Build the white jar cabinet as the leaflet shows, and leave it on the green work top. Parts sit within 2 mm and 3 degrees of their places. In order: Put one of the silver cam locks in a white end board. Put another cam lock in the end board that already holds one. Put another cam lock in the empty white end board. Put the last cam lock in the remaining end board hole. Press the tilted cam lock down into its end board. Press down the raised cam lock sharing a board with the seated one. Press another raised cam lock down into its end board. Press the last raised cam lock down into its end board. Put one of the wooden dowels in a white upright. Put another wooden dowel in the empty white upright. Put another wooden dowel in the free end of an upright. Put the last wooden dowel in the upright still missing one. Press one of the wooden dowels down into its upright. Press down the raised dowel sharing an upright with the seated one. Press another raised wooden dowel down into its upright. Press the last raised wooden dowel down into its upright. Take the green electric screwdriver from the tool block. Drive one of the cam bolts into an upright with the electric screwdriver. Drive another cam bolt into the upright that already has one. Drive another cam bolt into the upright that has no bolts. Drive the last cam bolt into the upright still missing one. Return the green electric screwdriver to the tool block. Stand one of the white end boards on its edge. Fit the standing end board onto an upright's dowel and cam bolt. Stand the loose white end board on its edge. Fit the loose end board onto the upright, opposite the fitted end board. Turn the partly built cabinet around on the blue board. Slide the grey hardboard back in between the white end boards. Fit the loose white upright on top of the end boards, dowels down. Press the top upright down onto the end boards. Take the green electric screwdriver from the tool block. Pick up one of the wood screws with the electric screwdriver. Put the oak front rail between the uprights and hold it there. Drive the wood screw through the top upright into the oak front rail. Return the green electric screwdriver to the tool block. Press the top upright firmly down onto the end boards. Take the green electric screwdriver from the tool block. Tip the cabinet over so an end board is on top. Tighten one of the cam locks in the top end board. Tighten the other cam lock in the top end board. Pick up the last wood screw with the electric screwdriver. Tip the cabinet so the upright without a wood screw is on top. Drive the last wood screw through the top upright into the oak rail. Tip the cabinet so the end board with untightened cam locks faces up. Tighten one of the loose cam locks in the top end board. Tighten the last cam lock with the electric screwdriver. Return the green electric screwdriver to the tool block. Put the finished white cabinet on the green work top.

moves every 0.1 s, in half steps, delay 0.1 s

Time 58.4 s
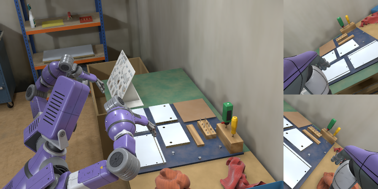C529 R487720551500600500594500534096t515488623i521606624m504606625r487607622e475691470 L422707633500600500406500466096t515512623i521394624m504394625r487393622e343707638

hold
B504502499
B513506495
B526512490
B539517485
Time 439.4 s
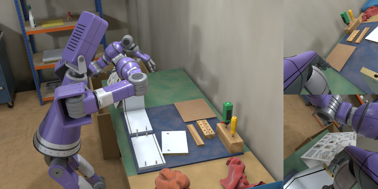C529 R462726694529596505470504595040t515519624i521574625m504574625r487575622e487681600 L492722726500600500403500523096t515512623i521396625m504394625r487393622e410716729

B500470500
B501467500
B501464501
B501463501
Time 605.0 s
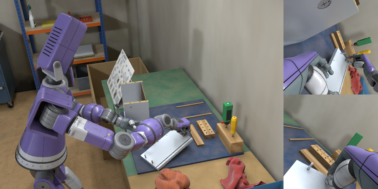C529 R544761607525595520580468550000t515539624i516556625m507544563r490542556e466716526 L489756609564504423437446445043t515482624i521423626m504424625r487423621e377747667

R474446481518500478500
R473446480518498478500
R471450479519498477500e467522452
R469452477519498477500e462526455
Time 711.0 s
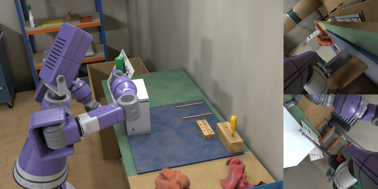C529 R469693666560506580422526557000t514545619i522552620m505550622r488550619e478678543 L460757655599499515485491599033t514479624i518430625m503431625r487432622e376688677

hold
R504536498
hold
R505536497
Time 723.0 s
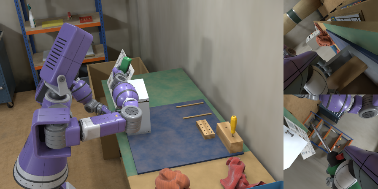C529 R470691665559506580420504559000t514539622i523560621m505548622r487556622e479691541 L461757655599499515485491599033t515479624i520431626m504431625r487433621e375687677

R497484497505500478500 L501498498
R497482497505500475500t509541474 L504500495500498500500t505449475m500514494r501506499
R497484497505500475500
R498486496505498475500 L501504498
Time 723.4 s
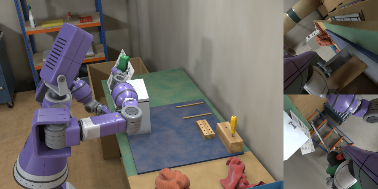C529 R469687664559493580421515560000t515539622i523560621m505548622r487556622e479691540 L461757655599499515485491598033t515479624i520431626m503431624r487433621e375687677

R498492496505498475500
R497494497507500477500 Lm501513495r501507498
R497500497504500483500
R498504499502500488500
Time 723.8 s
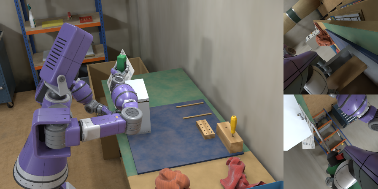C529 R469685664556479580424526560000t515539622i523560621m505548622r487556622e479692540 L461758655599499515485491598033t514479624i519431626m502432624r487433621e376688677

hold
hold
hold
R500502500497500497500
R500504500495500496500t509541473m500492495
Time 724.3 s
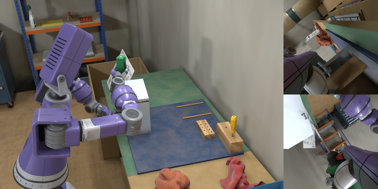C529 R468686664555477580425528560000t515539622i523560621m505548622r487556622e479693540 L461758655599499515485491598033t514479624i519431626m502432624r487433621e376688677

R500504500495500496500
R500504500497500497500
hold
R500500500498500499500
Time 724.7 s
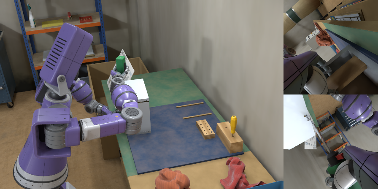C529 R468687664555477580426532559000t515539621i523560621m505547621r487556622e479692539 L461758655599499515485491598033t514479624i519431626m502432624r487433621e376688677

hold
hold
R502500501m500494497
R503502503
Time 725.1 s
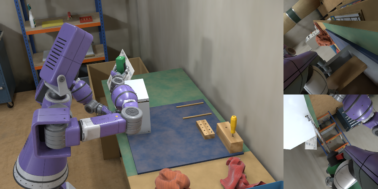C529 R468687663555477580426533559000t515539621i523560621m505547621r487556622e479691539 L461758655599499515485491598033t514479624i519431626m502432624r487433621e376688677

R503504503
R503506503
R502506501
R502506501
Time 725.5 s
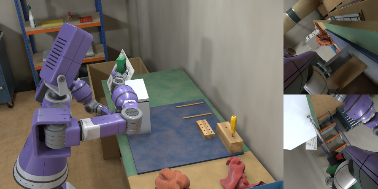C529 R469688664554477581426533559000t515539621i523560621m505547621r487556622e479692540 L461758655599499515485491598033t514479624i519431626m502432624r487433621e376688677

R500506500
R500506500
R500506500
R502506501
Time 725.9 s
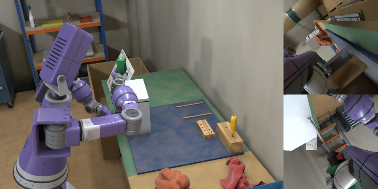C529 R469689664554477581426533559000t515539621i523560621m505547621r487556622e479693540 L461758655599499515485491598033t514479624i519431626m502432624r487433621e376688677

hold
hold
R500506500t510542473i497478492m500493496
hold
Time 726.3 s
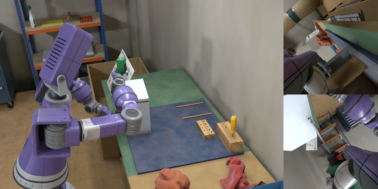C529 R469689664554477581426533559000t515539621i523560621m505547621r487556622e479693540 L461758655599499515485491598033t514479624i519431625m502432624r487433621e376688677

Ri498479493m501492496
Ri501481495m502492496
hold
R499504502500500506500t508536479i499482495m501495498
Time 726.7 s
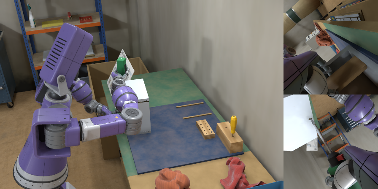C529 R469689664554477581426534559000t516540621i521560622m504546620r487555622e479692539 L461758655599499515485491598033t514479624i519431625m502432624r487433621e376688677

R502508501501500508500t507533482i499483495m500498499
R502510501499502510500t507530485i499485496m500499500
R499512502499502510500t507529486i499486496m501498499
R496512502499500510500t507527487i499487497
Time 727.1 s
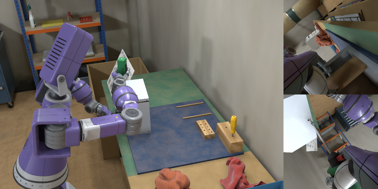C529 R470690664555480581425530559000t516540621i520562623m504547621r487555622e479693539 L461758655599499515485491598033t514479624i519431625m502432624r487433621e376688677

R499512502498500512500t506526488m501498499
R500512503498502512500t506525489i500489498m500499500
R499512502499502510500t506524489i500489497
R496512502499502510500t506524490i500487497
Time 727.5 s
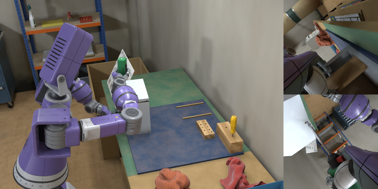C529 R470691664557485581423526559000t515540621i520562623m505548622r487555622e479692540 L461758655599499515485491598033t514479624i519431625m502432624r487433621e376688677

R499512502499502510500t506523490i499487496
R499512502499502510500i499489497m500497499
R499512502501500511500
R499512502500500513500
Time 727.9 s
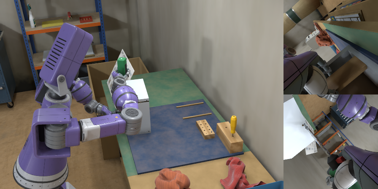C529 R470692664558489581422522559000t515541621i519560623m504548622r487555622e479693540 L461758655599499515485491598033t514479624i519431625m502432624r487433621e376688677

R499510502498502512500
R497510503499502507500
R496508502
hold
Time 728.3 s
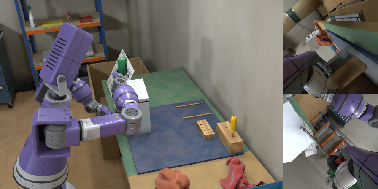C529 R470693664558493581421518558000t514541621i519559623m504548622r487555622e479692540 L461758655599499515485491598033t514479624i519431625m502432624r487433621e376688677

Rt506521491i500491498m501496498
hold
hold
hold
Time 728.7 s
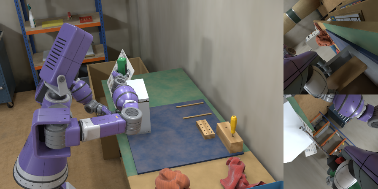C529 R470693664558493581421518558000t515541621i520559623m505548622r487556622e479692540 L461758655599499515485491598033t514479624i519431625m502432624r487433621e376688677

Ri500490497m500497499
hold
hold
hold
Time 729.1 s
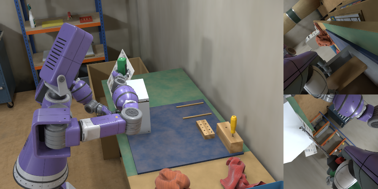C529 R470693664558493581421518558000t515541621i520559623m505548622r487556622e479692540 L461758655599499515485491598033t514479624i519431625m502432624r487433621e376688677

R496510499t508533482i500483493m500493496
Rt509538476i500479491m501491494
R496512499t509538476m501490494
R496512499i500483493m502489493
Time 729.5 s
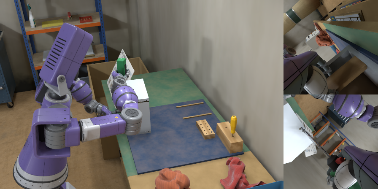C529 R470693664558493581421518558000t513543620i518556621m503547621r487555622e479693540 L461758655599499515485491598033t514479624i519431625m502432624r487433621e376688677

Ri502486496
R494512500i502486495m501490495
Ri500484494m500492496
R499514502
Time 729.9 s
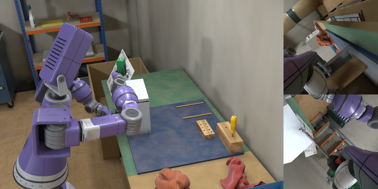C529 R469693664558493581421518558000t514543620i520556621m505547621r487555622e479693540 L461758655599499515485491598033t514479624i519431625m502432624r487433621e376688677

R499516502
Rm498493497
R500516500
R500516500m499492496
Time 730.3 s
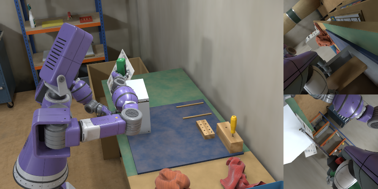C529 R469693664558493581421518558000t514543620i519556621m505548622r487555622e479693540 L461758655599499515485491598033t514479624i519431625m502432624r487433621e376688677

Ri501485495m501489494 Lm502512496r500506498
hold
R496516502m499490495
Ri501484494m501489493
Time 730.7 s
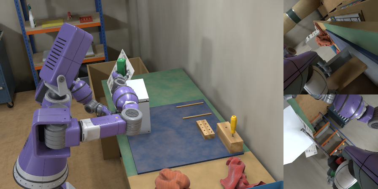C529 R470694664558493581421519558000t513543620i519556621m504548621r487555622e479693540 L461758655599499515485491598033t514479624i519431625m503432624r487433621e376688677

hold
R499518502t508538476i500482493m499492496
Ri498486494
Ri497490495m500490495
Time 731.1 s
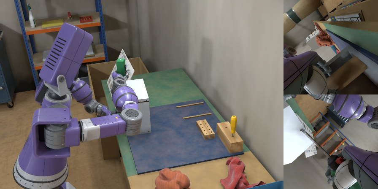C529 R469694664558493581421518558000t513544620i523550620m504549622r487556622e479693540 L461758655599499515485491598033t514479624i519431625m503432624r487433621e376688677

R499516502
R499516502m502488494r501492497
hold
R499516502m499486492r501495498
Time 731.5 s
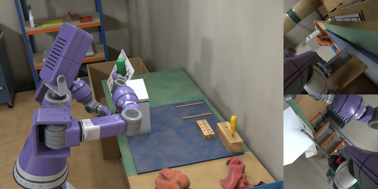C529 R469694664558494581421518558000t512545619i521551620m505551623r487553621e479693540 L461758655599499515485491598033t514479624i519431625m503432624r487433621e376688677

Rr500502501
R496514502
R496516502r500501500
Rt511535477r501498499
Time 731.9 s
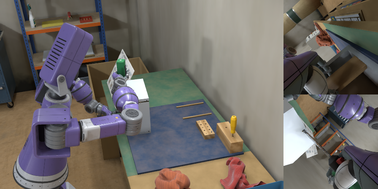C529 R470695664558494581421519558000t512545619i520551620m503550622r487554621e479693539 L461758655599499515485491598033t514479624i519431625m503432624r487433621e376688677

hold
R496516505m502487493r501496499
hold
R495516503
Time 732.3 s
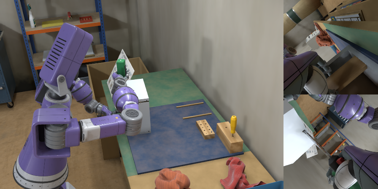C529 R470695664558494581421519558000t512545619i520551620m503550622r488552620e479693539 L461758655599499515485491598033t514480625i519431625m503432624r487433621e376688677

R496516502t510535477i500488494m501490496r500497499
hold
R496516505 Lt505448475r500505499
Rr500499499
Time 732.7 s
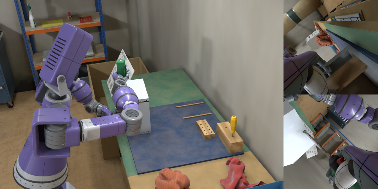C529 R470695664558494581421519558000t512545619i521550620m502550622r488552620e479693539 L461758655599499515485491598033t514480625i519431625m503432624r487433621e376688677

hold
hold
Rr501497499
hold
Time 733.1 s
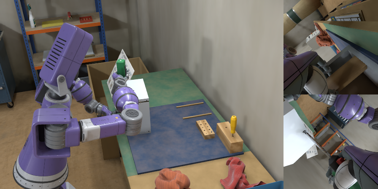C529 R470695664558494581420519558000t512545619i521550620m502550623r488552620e479693539 L461758655599499515485491599033t514480625i519431625m503432624r486433621e376688677

R496514502
hold
hold
hold
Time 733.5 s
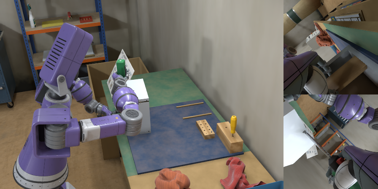C529 R470695664558494581420519558000t512545619i521550620m502550623r488551620e479694539 L461758655599499515485491599033t514480625i519431625m503432624r486433621e376688677

hold
hold
hold
hold
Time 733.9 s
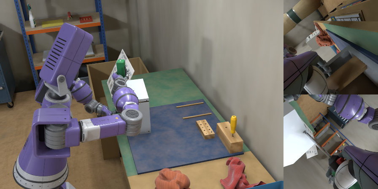C529 R470695664558494581421519558000t512545619i521550620m502550623r488551620e479694539 L461758655599499515485491599033t514480625i519431625m503432624r486433621e376688677

hold
hold
hold
hold
